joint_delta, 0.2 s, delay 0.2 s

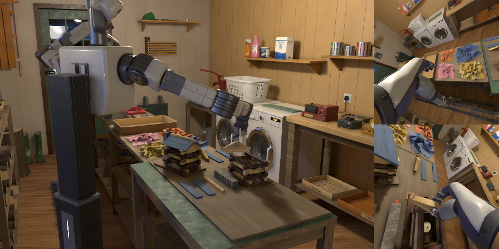R joints 43 60 -56 80 87 -44 -27, 587 -377 195, 0 0 -100, 83 56 0, 13, tips 15 33 124, 23 61 125, 6 61 126, -10 43 56, -22 42 51. L joints 107 76 -69 110 -94 93 -147, 480 380 611, 0 0 -100, -100 0 0, 96, tips 15 12 123, 21 -106 124, 4 -106 125, -13 -107 122, -28 -104 102. Torso joints 928. Base. Camera -917 -1132 685, 79 56 -23, 58 -82 0

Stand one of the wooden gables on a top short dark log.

R490502571329700340092487t501511497i499494498m500494497r500500500l501500500 L500500500500500500500500 B500500500
